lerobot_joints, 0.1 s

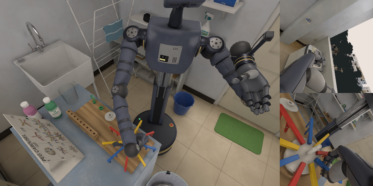R joints 58 5 -69 36 86 -104 -152, 510 -76 88, -3 19 -98, -100 4 4, 10, tips 15 33 124, 23 58 125, 6 58 126, -10 43 56, -22 42 51. L joints 57 41 -12 139 28 -103 145, 515 247 656, 85 -52 4, -50 -80 34, 96, tips 15 12 123, 21 -106 124, 4 -106 125, -13 -107 122, -28 -104 102. Torso joints 917. Base. Camera 876 -25 1003, -64 -12 -76, -21 98 2
{"right_j1.pos": 58.4, "right_j2.pos": 5.0, "right_j3.pos": -68.8, "right_j4.pos": 36.2, "right_j5.pos": 85.7, "right_j6.pos": -103.7, "right_j7.pos": -151.7, "right_grip.pos": 11, "right_thumb_x.pos": 14.8, "right_thumb_y.pos": 32.5, "right_thumb_z.pos": 124.1, "right_index_x.pos": 23.3, "right_index_y.pos": 58.0, "right_index_z.pos": 125.4, "right_middle_x.pos": 6.1, "right_middle_y.pos": 58.0, "right_middle_z.pos": 125.7, "right_ring_x.pos": -9.9, "right_ring_y.pos": 43.2, "right_ring_z.pos": 55.7, "right_little_x.pos": -21.7, "right_little_y.pos": 41.5, "right_little_z.pos": 51.2, "left_j1.pos": 57.0, "left_j2.pos": 41.4, "left_j3.pos": -12.3, "left_j4.pos": 138.8, "left_j5.pos": 28.3, "left_j6.pos": -102.8, "left_j7.pos": 144.9, "left_grip.pos": 100, "left_thumb_x.pos": 15.0, "left_thumb_y.pos": 12.0, "left_thumb_z.pos": 123.1, "left_index_x.pos": 21.1, "left_index_y.pos": -105.6, "left_index_z.pos": 124.2, "left_middle_x.pos": 4.0, "left_middle_y.pos": -106.2, "left_middle_z.pos": 125.3, "left_ring_x.pos": -12.6, "left_ring_y.pos": -106.9, "left_ring_z.pos": 121.5, "left_little_x.pos": -28.2, "left_little_y.pos": -104.4, "left_little_z.pos": 102.2, "t1.pos": 917.3, "forward.pos": 0.0, "left.pos": 0.0, "turn_left.pos": 0.0}

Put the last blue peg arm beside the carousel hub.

{"right_j1.pos": 58.4, "right_j2.pos": 5.2, "right_j3.pos": -68.7, "right_j4.pos": 36.8, "right_j5.pos": 85.8, "right_j6.pos": -103.9, "right_j7.pos": -151.3, "right_grip.pos": 17, "right_thumb_x.pos": 14.8, "right_thumb_y.pos": 30.4, "right_thumb_z.pos": 124.1, "right_index_x.pos": 23.3, "right_index_y.pos": 62.0, "right_index_z.pos": 125.4, "right_middle_x.pos": 6.1, "right_middle_y.pos": 62.0, "right_middle_z.pos": 125.7, "right_ring_x.pos": -10.1, "right_ring_y.pos": 43.0, "right_ring_z.pos": 55.6, "right_little_x.pos": -21.0, "right_little_y.pos": 40.6, "right_little_z.pos": 52.0, "left_j1.pos": 57.1, "left_j2.pos": 41.4, "left_j3.pos": -12.3, "left_j4.pos": 138.8, "left_j5.pos": 28.3, "left_j6.pos": -102.9, "left_j7.pos": 144.9, "left_grip.pos": 100, "left_thumb_x.pos": 15.0, "left_thumb_y.pos": 12.0, "left_thumb_z.pos": 123.1, "left_index_x.pos": 21.1, "left_index_y.pos": -105.6, "left_index_z.pos": 124.2, "left_middle_x.pos": 4.0, "left_middle_y.pos": -106.2, "left_middle_z.pos": 125.3, "left_ring_x.pos": -12.6, "left_ring_y.pos": -106.9, "left_ring_z.pos": 121.5, "left_little_x.pos": -28.2, "left_little_y.pos": -104.4, "left_little_z.pos": 102.2, "t1.pos": 917.3, "forward.pos": 0.1, "left.pos": -0.1, "turn_left.pos": 0.0}
